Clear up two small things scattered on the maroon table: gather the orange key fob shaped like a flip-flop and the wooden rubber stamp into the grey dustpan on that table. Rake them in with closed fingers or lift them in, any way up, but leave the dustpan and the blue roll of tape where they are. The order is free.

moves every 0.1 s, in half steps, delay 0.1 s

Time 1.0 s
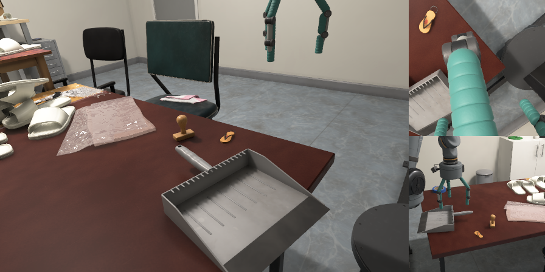C528 R547537413501600500564499577128e586420415

hold
B500505500
B500516500
B500531500
B501545500
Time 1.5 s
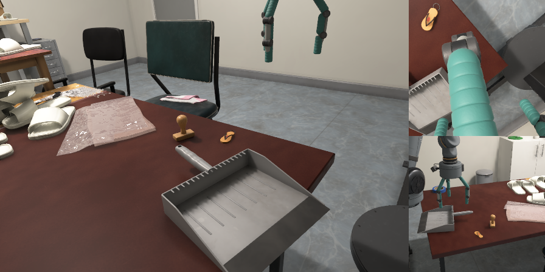C528 R544537410501600500564500577128e584420413

B501553500
B500556500
B500553500
B500545500
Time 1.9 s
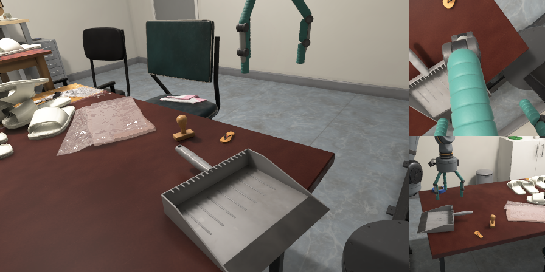C528 R529537391501600500564499577128e570420396

B500534499
B501519499
hold
hold
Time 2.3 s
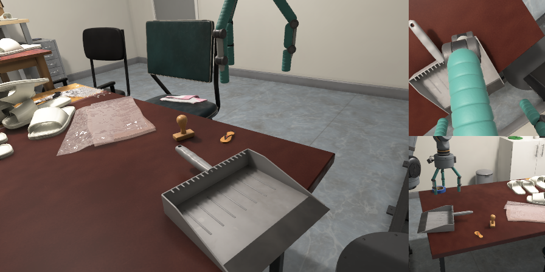C528 R520537382501600500564499577128e560420384

hold
hold
hold
hold
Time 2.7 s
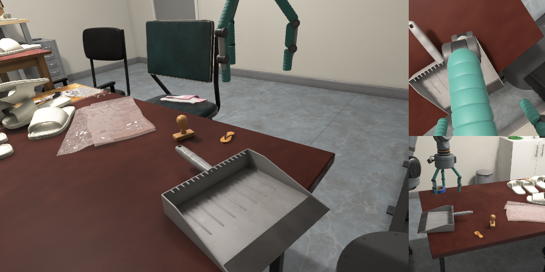C528 R521537382501600500564499577128e560420385

hold
R487508515500500500489
R471518534500500500477
R456528553
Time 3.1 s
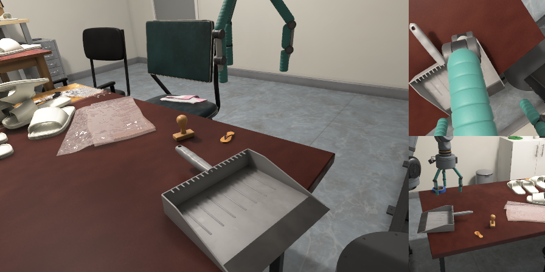C528 R519538385501600500564499577126e559421385

R445534565500500500470
R441536572501500503500
R439536576501500503474
R440536574
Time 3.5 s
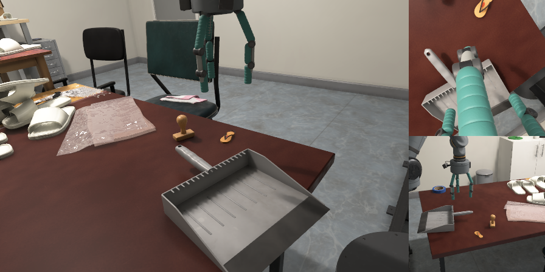C528 R507546399501600499564500577094e548428393

R438536573501500503481
R438536573
R438536573502500504486
R438538573
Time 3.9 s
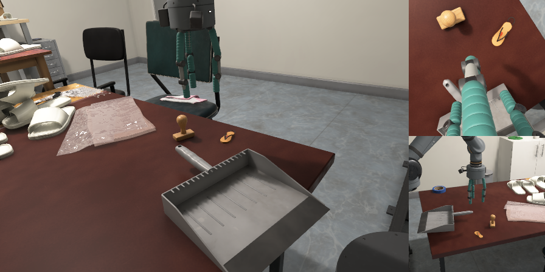C528 R494554416501600499564500577069e537440403

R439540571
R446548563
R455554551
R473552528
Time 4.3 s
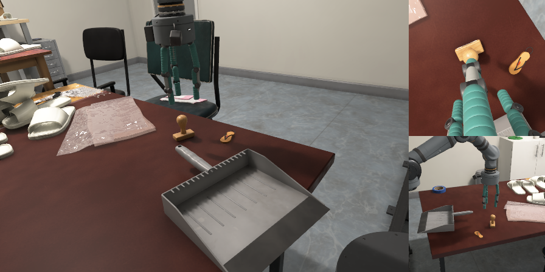C528 R482564430501600499564500577064e528456411

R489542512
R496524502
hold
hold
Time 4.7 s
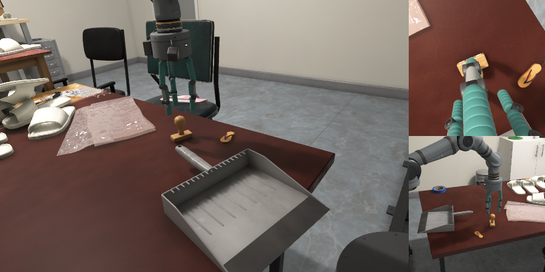C528 R479572433500600500564500577064e525466414

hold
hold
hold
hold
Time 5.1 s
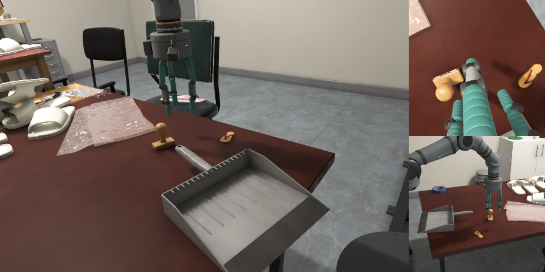C528 R479572433500600500564500577064e525465413

hold
R483500486501500503500
R463500472502500505497
R445500455503500506500
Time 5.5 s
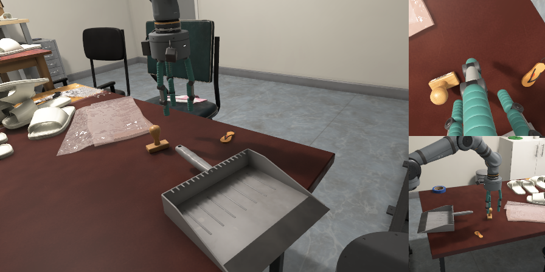C528 R477572431498600500564501577063e524465413

R436504447503500506496
R444524457502500505500
R459544475502500505497
R476552489502500505500
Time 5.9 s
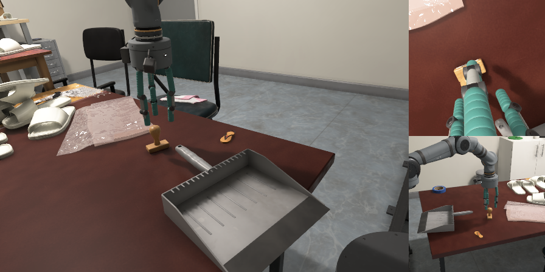C528 R465575422495600502564502577057e519472405

R489546499502500505496
R496534502
R498524503
hold
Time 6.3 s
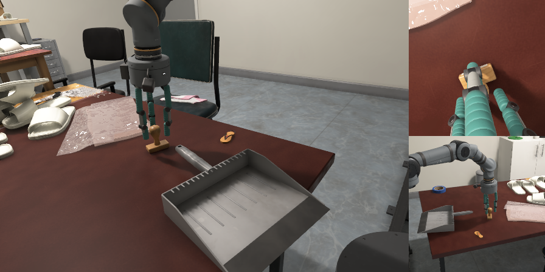C528 R462584421492600503564503577051e517480403

hold
R500500500
hold
hold
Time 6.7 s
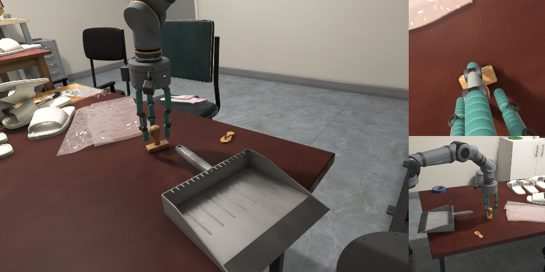C528 R462585421492600503564503577051e517482403

hold
R500500500500500500460
R500500500500500500460
R500500500500500500460
R500500500500500500460
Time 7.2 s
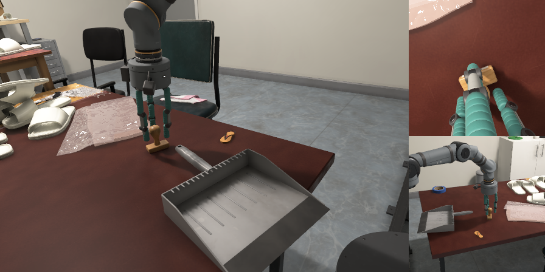C528 R462585421492600503564503577045e517482403

R500500500500500500463
hold
hold
hold
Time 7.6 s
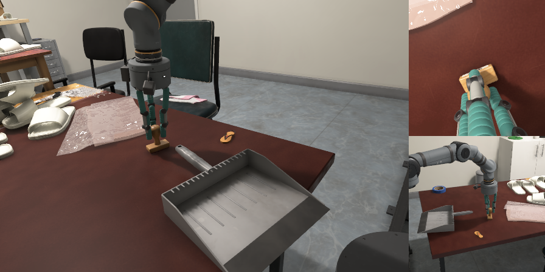C528 R462585421492600503564503577029e517482403

hold
hold
R500474500
R502446497
R508422486
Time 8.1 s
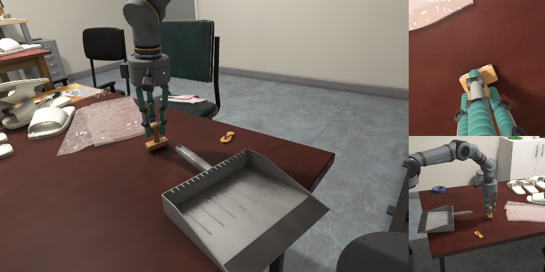C528 R462581421492600503564503577029e517480403

R515410474
R531424449
R545450424
R551476409
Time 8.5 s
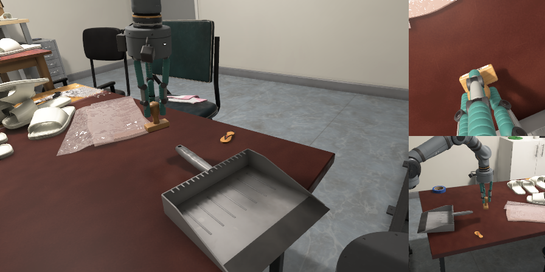C528 R467565413491600503564503577029e521461400

R555492407
R556500405
R556500405
R554500404
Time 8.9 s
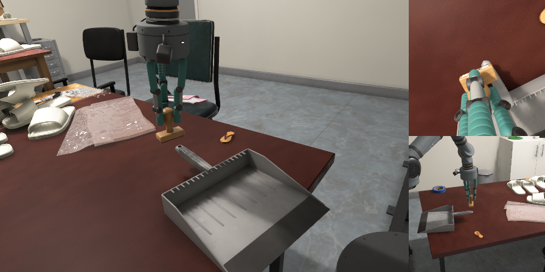C528 R478563392491600504564503577029e526448388

R554502404
R555502403e522480441
R554502404
R555508407
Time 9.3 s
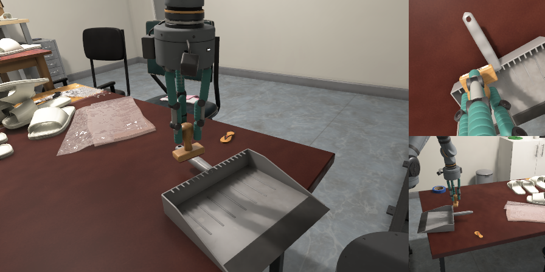C528 R490563370491600504564502577029e530442375

R552522412
R541548427498500499500
R530570448
R516576472
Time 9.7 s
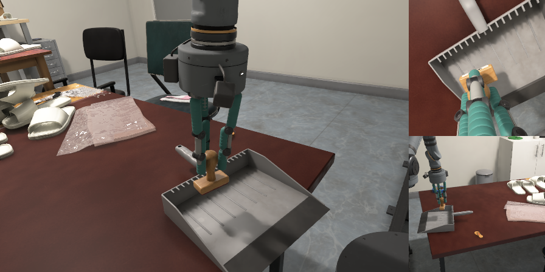C528 R500571353492600504564502577029e532443361

R507566488
R503546499
R501530503
R500514500
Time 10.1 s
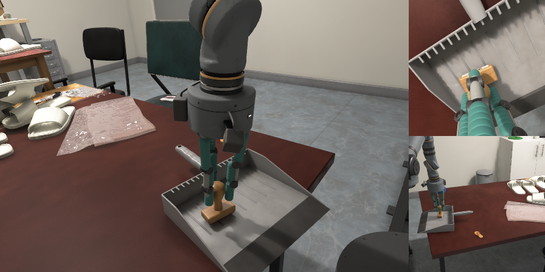C528 R501584351492600504564502577029e527454356

R500504500
hold
hold
R500504500498500499521
hold
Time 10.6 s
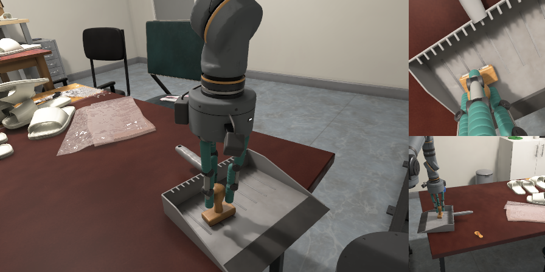C528 R501584351492600504564503577029e527455356

hold
hold
hold
hold
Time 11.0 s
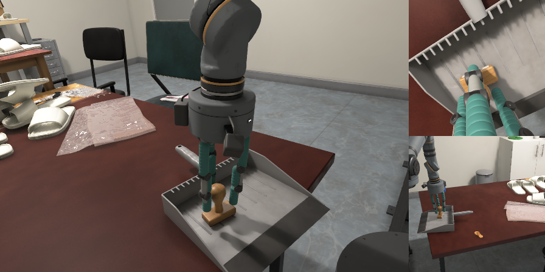C528 R502585351492600503564503577048e526456356

hold
hold
R503478499
R503454502
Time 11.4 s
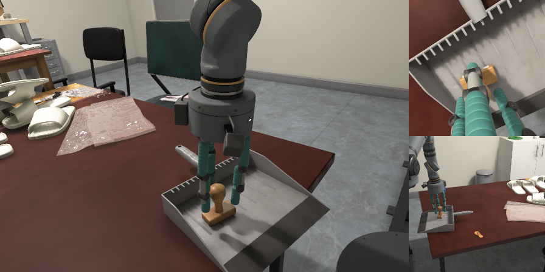C528 R502584351492600503564503577050e526456356

R506432517
R511424538
R512448569501506498500
R512480596500510496503
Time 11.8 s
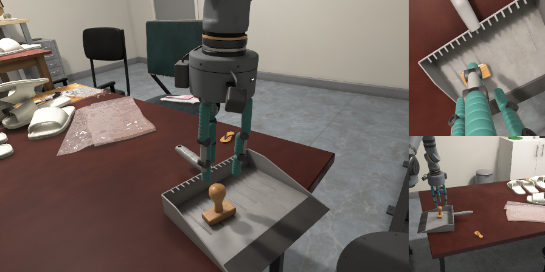C528 R503569356491600503564504577050e532443361

R511500607500512496500
R509508606499514497506
R509508606499514497500
R510508609499512497503
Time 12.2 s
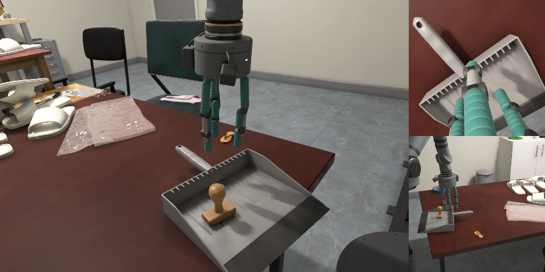C528 R506569379494600502572503570056e533441377

R510508609499512497500
R509508606499514497504
R509508606499514497500
R509508606499512497504
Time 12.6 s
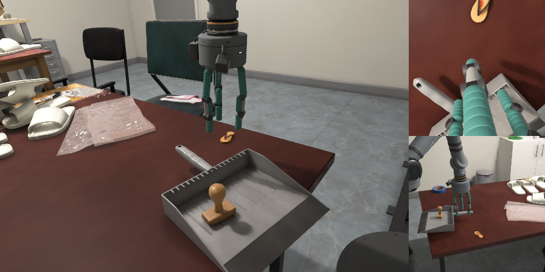C528 R508571403497600501578502562063e534443396

R510510604501512498500
R509518602501512498500
R507538585499512497500
R506556563499512497500
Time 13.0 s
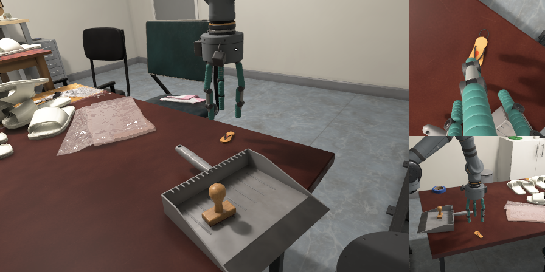C528 R511575425499600500584501555066e537447413

R502558533501508498500
R501546510
R500524500
R498508499
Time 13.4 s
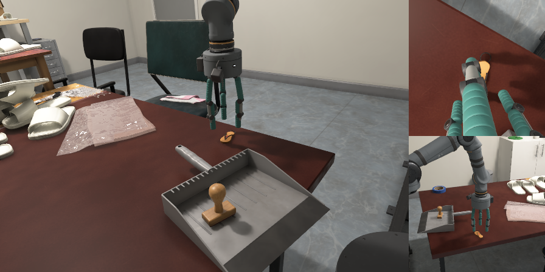C528 R511586431501600500586500551066e534458421

hold
hold
R501514498
R502528497500500500497
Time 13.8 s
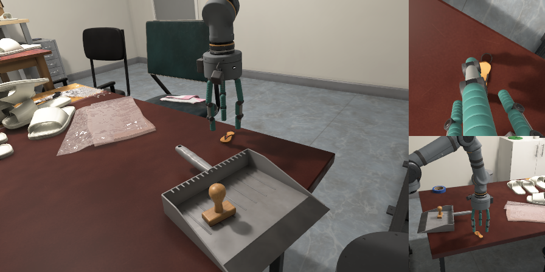C528 R511587431500600500586500551066e533459420

R502534497
R501532498501500503497
R500524500
R500516500500500500500
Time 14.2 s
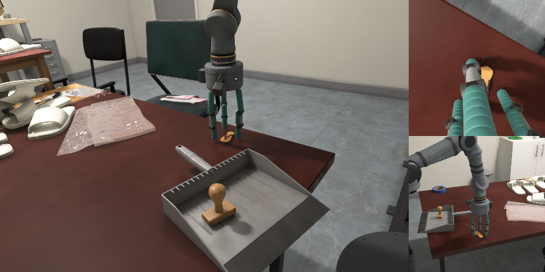C528 R512594431500600500586500551062e531464421

hold
hold
R500500500
hold
R500500500500500500460
